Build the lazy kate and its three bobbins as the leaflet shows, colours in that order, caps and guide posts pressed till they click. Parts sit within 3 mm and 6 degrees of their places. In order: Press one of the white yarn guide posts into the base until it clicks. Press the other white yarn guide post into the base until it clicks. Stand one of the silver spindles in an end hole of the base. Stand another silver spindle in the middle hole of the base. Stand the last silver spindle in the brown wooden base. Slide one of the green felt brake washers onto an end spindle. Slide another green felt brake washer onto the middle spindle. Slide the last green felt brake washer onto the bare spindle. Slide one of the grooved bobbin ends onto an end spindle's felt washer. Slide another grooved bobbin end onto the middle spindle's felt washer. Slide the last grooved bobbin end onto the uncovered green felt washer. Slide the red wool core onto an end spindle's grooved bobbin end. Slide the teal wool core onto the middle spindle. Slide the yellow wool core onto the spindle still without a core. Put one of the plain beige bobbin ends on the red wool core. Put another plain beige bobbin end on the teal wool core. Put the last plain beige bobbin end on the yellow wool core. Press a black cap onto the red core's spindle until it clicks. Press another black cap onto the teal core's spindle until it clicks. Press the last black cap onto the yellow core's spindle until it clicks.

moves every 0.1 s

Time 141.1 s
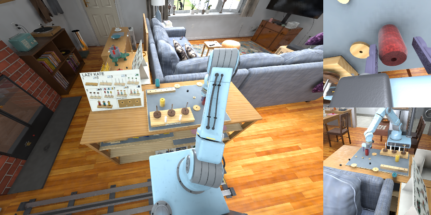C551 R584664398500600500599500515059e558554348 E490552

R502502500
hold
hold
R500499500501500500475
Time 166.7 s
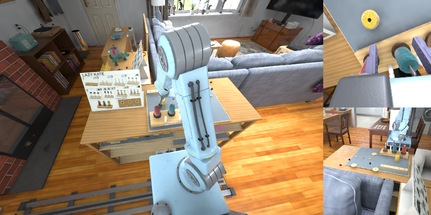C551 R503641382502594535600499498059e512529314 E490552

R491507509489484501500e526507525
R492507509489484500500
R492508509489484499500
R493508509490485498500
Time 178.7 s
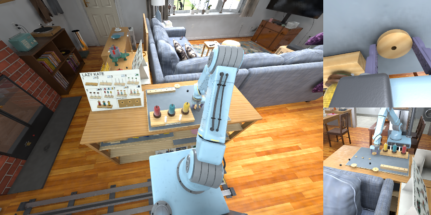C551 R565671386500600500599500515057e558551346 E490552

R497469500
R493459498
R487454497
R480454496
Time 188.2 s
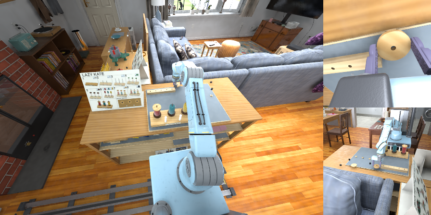C551 R529664449497598521599500514055e539583366 E490552

R491469462
R490470457
R489472455
R489474454
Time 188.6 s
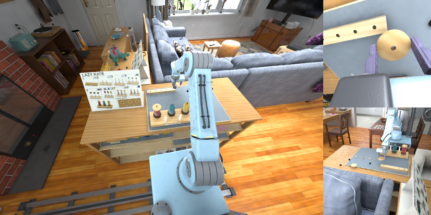C551 R525652431497598521599500515055e537559354 E490552

R489474453
R489475453
R489477453
R489478453
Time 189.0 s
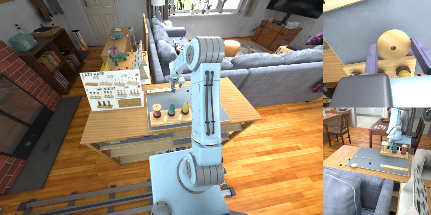C551 R520641410497598521599500515055e535542339 E490552

R489478452
R489479452
R488480452
R488482452
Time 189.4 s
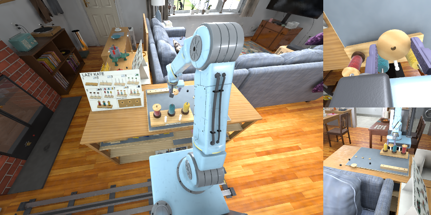C551 R515632389497598521599500515055e533529322 E490552

R489484452
R490487455
R491491462
R493496473
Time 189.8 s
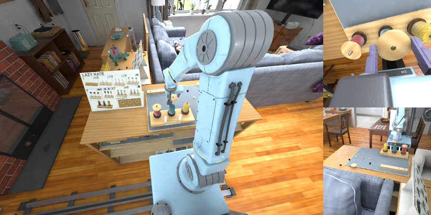C551 R511627371497598521599500515055e532521306 E490552

R496499484
R498500493
hold
hold
hold
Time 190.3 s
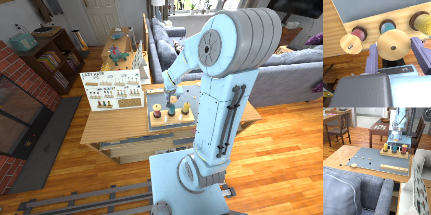C551 R511627368497598521599500515055e532520302 E490552

R501505498
R501511496
R500515496
R500517498
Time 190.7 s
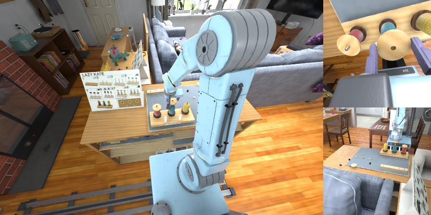C551 R511631367497598521599500515055e531521304 E490552

R501514499
R501511500
R500511499
R500513500
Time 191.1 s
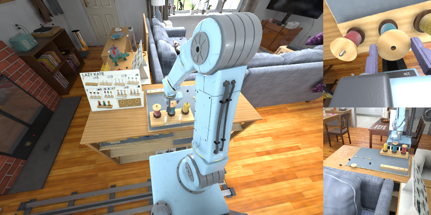C551 R511637367497598521599500515055e530523308 E490552

R500512500
R500510500
hold
R500501500
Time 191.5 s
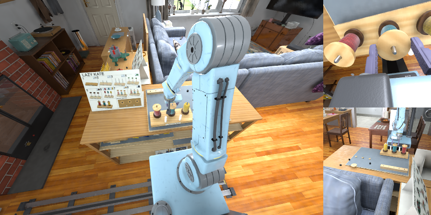C551 R511641367497598521599500515055e528524311 E490552

hold
hold
R500500500500500500515
R500500500500500500513
hold
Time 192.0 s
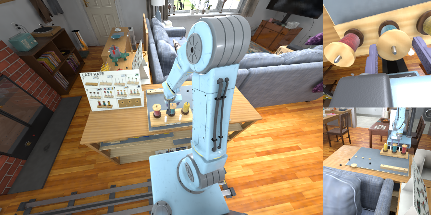C551 R511641367497598521599500515064e528524312 E490552

hold
hold
R499497500
R498493500
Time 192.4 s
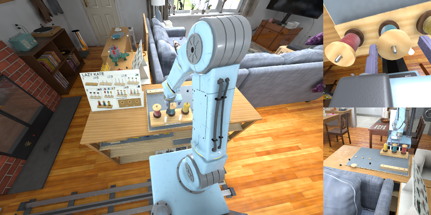C551 R511640366497598520599500515068e528524311 E490552

R498487500
R499481500
R500477500
R501476500
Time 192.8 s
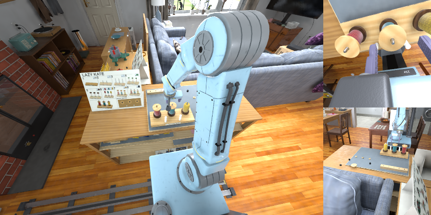C551 R510632366497598521599500515068e530521305 E490552

R500483500
R500490500
hold
R500499500
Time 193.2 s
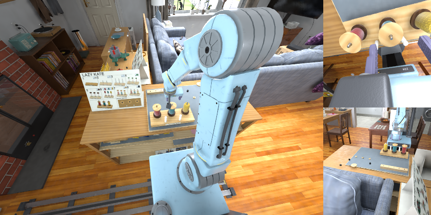C551 R510628366497598521599500515068e532520301 E490552

hold
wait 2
B500494500
B500485500
B499473500
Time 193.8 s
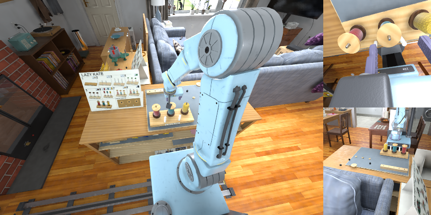C551 R510628366497598521599500515068e532520302 E490552

B499463499
B499454499
B498447499
B498442499
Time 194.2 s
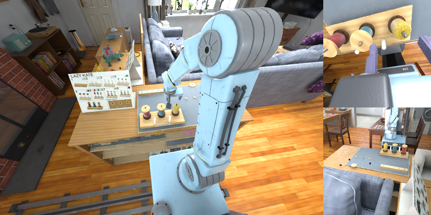C551 R510628366497598521599500515068e532520302 E490552

B499437499
B499436499
B498436500
B498438500
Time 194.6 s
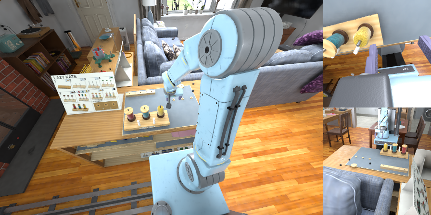C551 R510628366497598521599500515068e531520302 E490552

B499441499
B499448499
B498455499
B499464500
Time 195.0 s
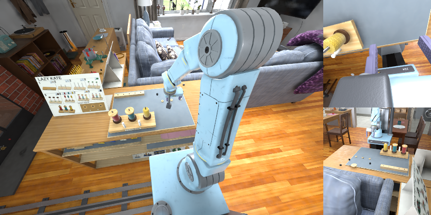C551 R510628366497598521599500515068e531520302 E490552

B500474500
B500485500
hold
hold
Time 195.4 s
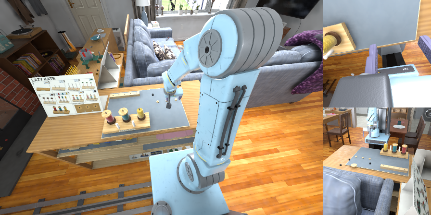C551 R510628366497598521599500515068e531520302 E490552

hold
hold
hold
hold
R500499505500500500504
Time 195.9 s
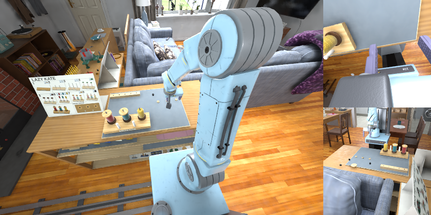C551 R510628366497598521599500515068e532520302 E490552

R500500511
R499505522499499500500
R498510532498497500500
R498516540497495499500
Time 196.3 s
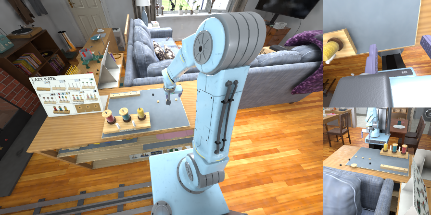C551 R510630375497598519599500517072e531523310 E490552

R498520545497494499500
R497522547497493499500
R498522547496493500500
R498523547496493500500
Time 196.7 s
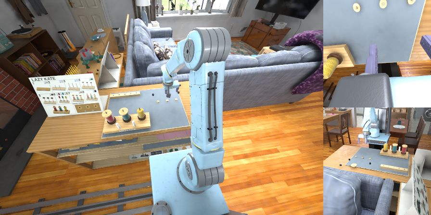C551 R509639395497599513596500527072e530535330 E490552

R498524547497493499500
R497524546497493499500
R497523545497494499500
R498524546497494498500
